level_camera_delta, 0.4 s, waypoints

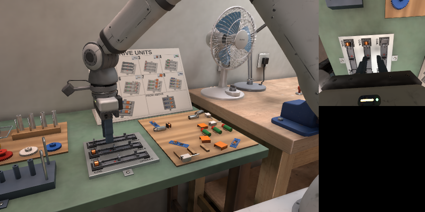R -148 278 536, 0 100 0, -43 0 90, 29. Camera 1172, 0 33 94, 100 0 0

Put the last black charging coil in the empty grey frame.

R608500595501491499500
